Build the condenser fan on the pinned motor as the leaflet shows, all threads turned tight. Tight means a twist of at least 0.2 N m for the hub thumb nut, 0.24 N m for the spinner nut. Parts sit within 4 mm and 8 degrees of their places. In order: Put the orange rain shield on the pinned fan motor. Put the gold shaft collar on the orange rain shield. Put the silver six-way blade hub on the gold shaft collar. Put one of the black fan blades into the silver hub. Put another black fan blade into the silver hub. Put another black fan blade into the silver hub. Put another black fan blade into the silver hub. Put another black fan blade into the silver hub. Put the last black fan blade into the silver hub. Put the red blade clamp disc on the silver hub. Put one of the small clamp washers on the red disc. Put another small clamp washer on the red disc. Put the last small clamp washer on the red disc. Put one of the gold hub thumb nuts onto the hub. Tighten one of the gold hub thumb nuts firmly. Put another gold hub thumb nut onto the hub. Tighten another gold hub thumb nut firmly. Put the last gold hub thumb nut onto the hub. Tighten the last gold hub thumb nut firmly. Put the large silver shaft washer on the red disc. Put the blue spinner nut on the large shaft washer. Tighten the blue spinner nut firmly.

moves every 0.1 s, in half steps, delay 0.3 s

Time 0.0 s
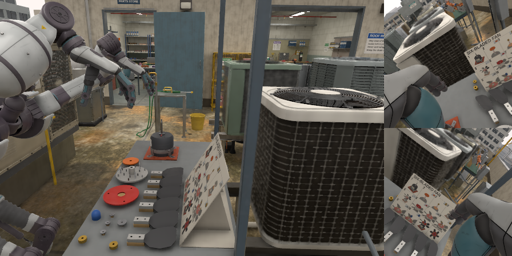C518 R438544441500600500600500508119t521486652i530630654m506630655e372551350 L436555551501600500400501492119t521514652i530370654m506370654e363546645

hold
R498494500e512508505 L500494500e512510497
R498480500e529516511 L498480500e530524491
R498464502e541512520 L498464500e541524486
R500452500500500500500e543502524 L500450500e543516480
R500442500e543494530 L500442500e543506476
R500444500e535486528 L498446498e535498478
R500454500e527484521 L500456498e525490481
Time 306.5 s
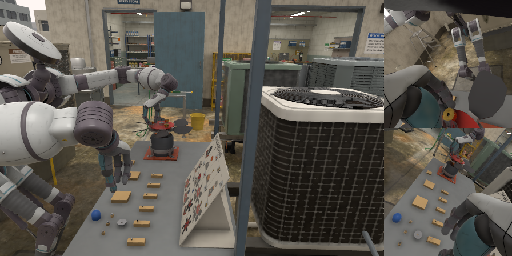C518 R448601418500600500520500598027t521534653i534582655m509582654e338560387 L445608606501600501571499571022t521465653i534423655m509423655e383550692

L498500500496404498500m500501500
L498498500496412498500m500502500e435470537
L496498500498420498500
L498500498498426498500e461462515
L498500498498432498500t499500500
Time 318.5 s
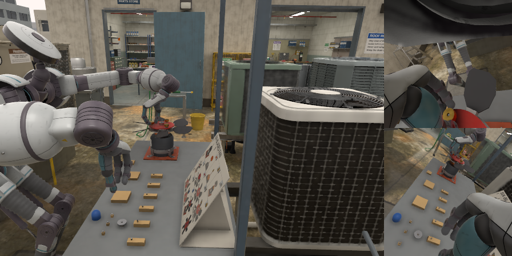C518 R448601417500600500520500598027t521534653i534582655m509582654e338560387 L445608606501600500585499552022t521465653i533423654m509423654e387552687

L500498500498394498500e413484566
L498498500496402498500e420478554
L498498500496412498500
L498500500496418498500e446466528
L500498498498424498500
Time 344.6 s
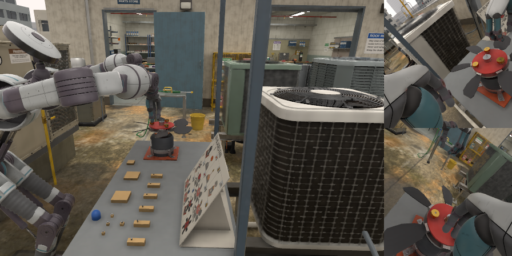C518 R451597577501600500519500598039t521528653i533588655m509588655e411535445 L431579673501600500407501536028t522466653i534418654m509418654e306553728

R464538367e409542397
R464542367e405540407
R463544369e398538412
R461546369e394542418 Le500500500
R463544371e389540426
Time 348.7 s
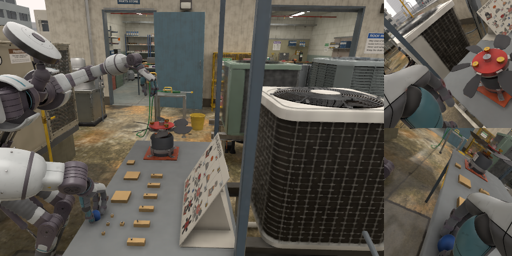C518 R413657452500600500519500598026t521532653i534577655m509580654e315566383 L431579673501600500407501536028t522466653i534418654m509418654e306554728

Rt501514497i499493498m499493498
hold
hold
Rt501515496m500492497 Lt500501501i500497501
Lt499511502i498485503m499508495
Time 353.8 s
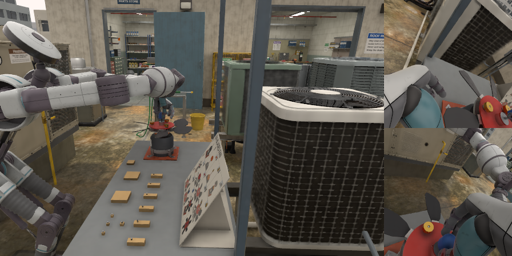C518 R459599607500600499437501578023t521535653i533578654m509580654e427544492 L457610657488547412407464493065t522500653i521384654m508445593e327560725

R502508496
R502510496502500500500
R500508500
R500510500
R500508500
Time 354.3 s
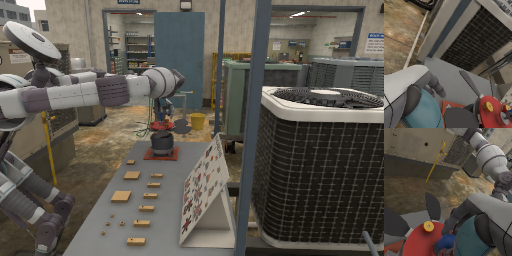C518 R459600606500600500438500578023t521535653i533578654m509579654e427545491 L457610657489547412407464493065t522500653i521384654m508445593e327560725

R500508500
R500508500
R500506500
hold
hold
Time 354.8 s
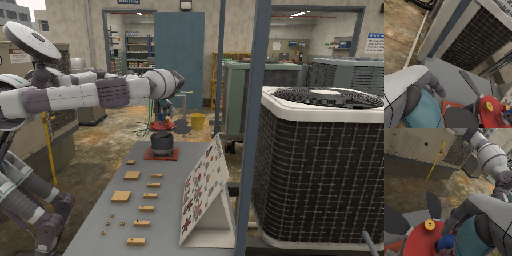C518 R459601606500600501438500578023t521535653i533578654m509579654e427546491 L457610657489547412407464493065t522500653i521384654m508445593e327560725

R500502500500514500500
R500502500500532500500e493482465
R500502498500550500500
R500502498502562498500e484458445
R500504498502568498500
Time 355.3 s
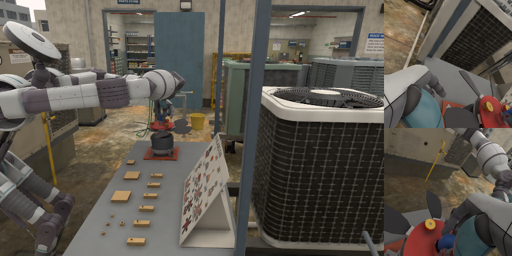C518 R459602607500600501440500580023t521535653i533578654m509579654e427546490 L457610657489547412407464493065t522500653i521384654m508445593e327560725

R500502498502570498500e475426458
R502502498502570500500
R500502500502570500500e464390493
R500502500500566500500 L500502500
R500502500500560500500e455372543
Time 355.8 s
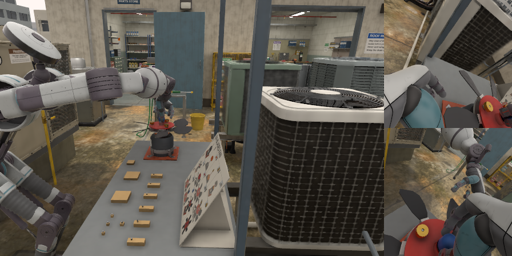C518 R459603607501600500488500599023t521535653i533578654m509579654e423535479 L457610657489547412407464493065t522500653i521384654m508445593e327560725

R500502500500556500500
R500502500500554498500
R500502500498552498500
R500502498498552500500e446412584
R502504498498554500500e468452558
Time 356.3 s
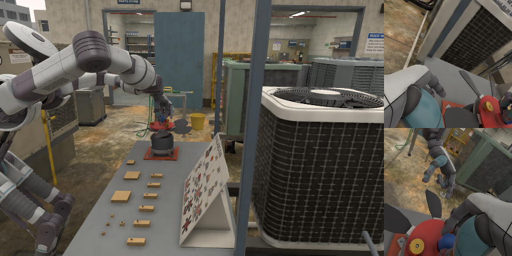C518 R459603607500600500543500590023t521535653i533578654m509579654e413506484 L457610657489547412407464493065t522500653i521384654m508445593e327560725

R502504498500556500500e490486531
R500502498500560500500e511512515
R500504500500574500500e534544506
R502504500498590500500e551570510
R502502500498600500500e558588524
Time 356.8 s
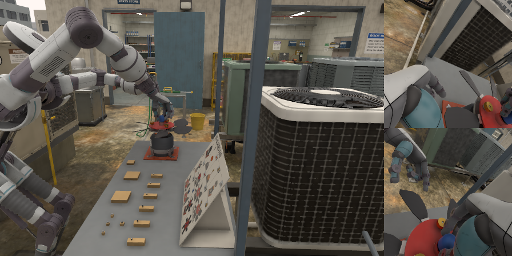C518 R459603607500600500576500565023t521535653i533578654m509579654e402487501 L457610658489546412407464493065t522500653i521384654m508445593e327560725

R502502500498604500500e555590546
R502502498498604500500e539574569
R502502498498604500500
R500502498498606500500e505530601
R500502500498610500500t500520494i499493498m500490495
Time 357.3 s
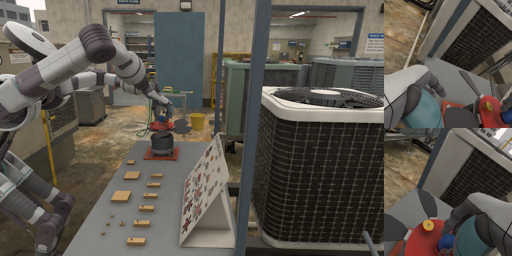C518 R460603607500600501599500489023t521535653i533578654m509579654e413504505 L457610657489547412407464493065t522500653i521384654m508445593e327560725

R500502500498606502500e523578572
R500502500498594502500e537612543
R500502496498570502500e532602522
R500502498498538502500
hold
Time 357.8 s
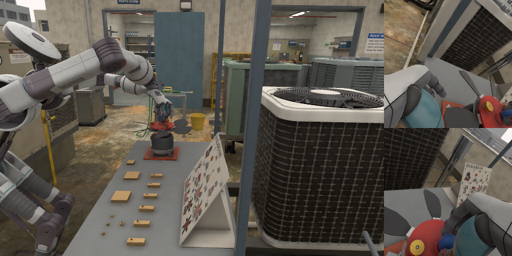C518 R460603607501600501551500414023t520535653i533578654m509580654e417516525 L457610657489547412407464493065t522500653i521384654m508445593e327560725

hold
Rt503520495m499489496
L500504494t500497500i500503500
L497510482
L496516470
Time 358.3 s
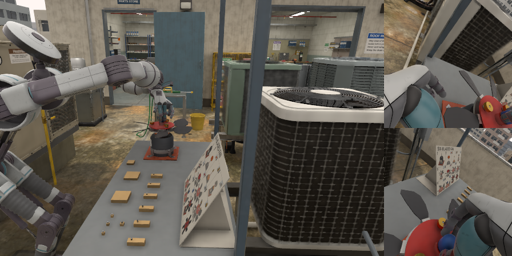C518 R460603607500600500520500402023t519534653i533577654m509579653e421529529 L457610657489547412407464493065t522500653i521384654m508445593e327560725

L495520460
L495522460
L495520466
L496514476
Rt504520495 L497506488
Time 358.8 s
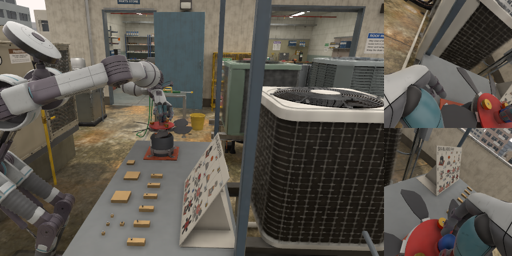C518 R460604607500600500521500402023t520534653i533577654m509579653e421529529 L456613652489547412407464493061t522497653i522387654m508445593e328560724

hold
hold
Lt500495500i500505500
Lt500493500i500507500
Li500507500
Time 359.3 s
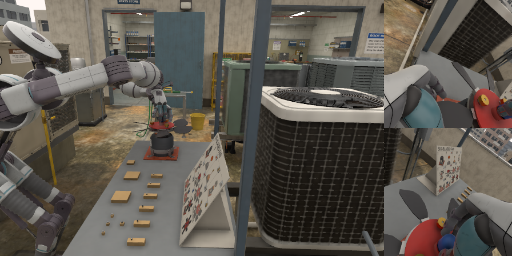C518 R460603607500600500521500402023t521535653i533577654m509579653e421529529 L455615647489547412407464493061t522497653i522387654m508446593e328561724

Lt500494500i500506500
Lt500495500i500506500
Lt500495500i500506500
Lt499498500i500502500
Lt499495500i500505500m500500499
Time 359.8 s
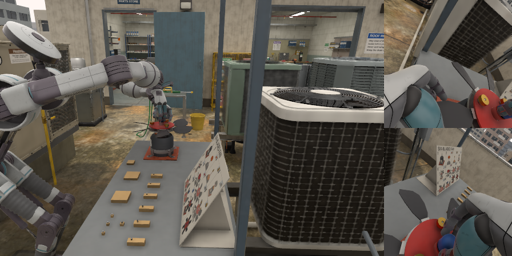C518 R460603607500600500521500402023t521535653i533577654m509579653e421529529 L455615647489547412407464493051t522491653i522394654m508446593e328561724

Lt500491500i501508500m500501496
Lt500490500i501510500
Lt500489500i501511500m500500496
Lm500500496
Lm500500496
Lm500500496
hold
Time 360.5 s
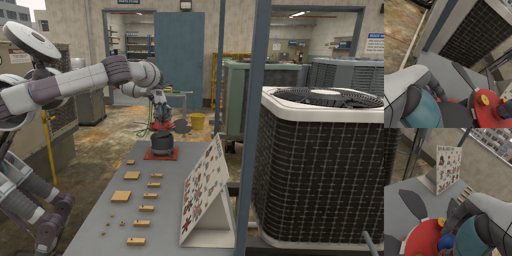C518 R460603607500600500521500402023t521535653i533577654m509579653e421529529 L455615647489547412407464493045t522487653i522398655m508446589e328561724

L502500498500502500500m500500496
L506500498500504500500
L508502499500506500500m500499497
L510502499500508500500
L510502499500508500500
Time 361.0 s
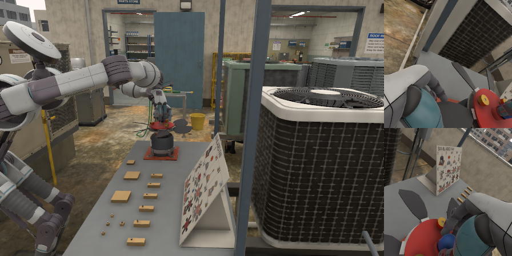C518 R460603607500600500521500402023t521535653i533577654m509579653e421529529 L456615647488547412407464493045t522487653i521398655m509446583e329561724

L512500499500508500500m500499499
L512500499500508500500
L510500499500506500500
L508500499500504500500
hold
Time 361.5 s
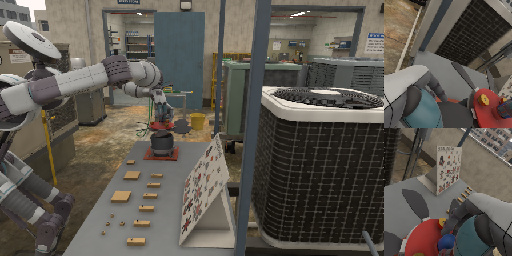C518 R460603607500600500521500402023t521535653i533577654m509579653e421529529 L458616647483547413407464499045t522487653i521398655m508445580e333561723

hold
hold
L502502498500502500500
L504502498500504500500
L504502498
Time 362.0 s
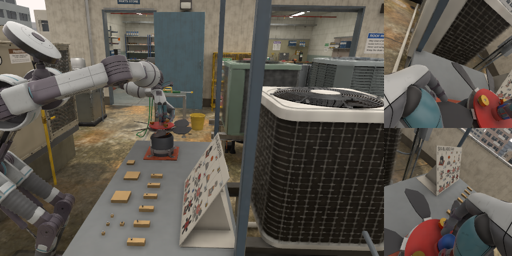C518 R460603607500600500521500402023t521535653i533577654m509579653e421529529 L459615647481547414407464502046t522487653i521398655m508444579e336562722

hold
hold
R500500498500504500500t502515496i499494498m500492497e504514496
R502498498500502500500t500505499i500498499m500497499e506518494 Le502494500
R502498498500476500500t500499500i500501500m500501500e510518479
R500498498500444498500
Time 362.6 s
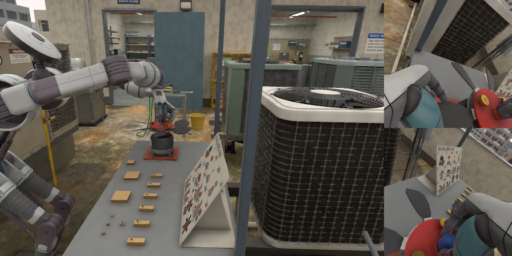C518 R460603607500600500521500402023t521535653i533577654m509579653e421529529 L460615647479547414407464503046t522487653i521398655m508444579e337562722

R500500500500412498500i500501500m500501500
R498498500500394500500t499500500i500501500m500501500e502468418
R498500498500386500500t499498500i500503500m500503500e499466400
R498498498502384500500t499497500i500503500m500503500
R498500498502386500500e499494380
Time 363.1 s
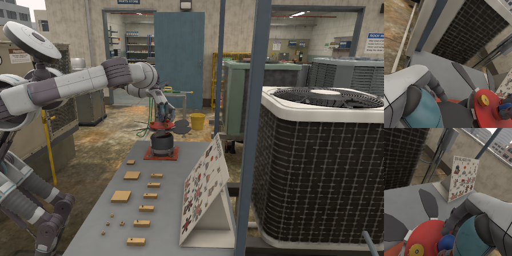C518 R460603607500600500551500414027t522532653i533579654m509580654e423530521 L460615647479547414407464503046t522487653i521399655m508444579e337561722

R498498498502388500500t500499500i500504500
R498498498502394500500t500501500m500501500e494516383
R500498498504398500500m500502501
R502498498504402500500e493532407
R502500498504408500500
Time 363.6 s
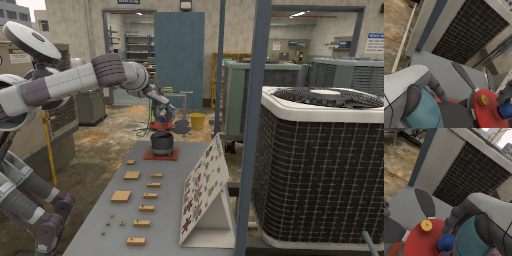C518 R460604607500600498600500496034t521529653i534583654m509584654e423527495 L460615647479547414407464503046t522487653i521399655m508444579e337561722

R502498500504416500500
R502498500502422502500
R502498500502426502500e504546476
R502500500502428502500
R502500500502428502500
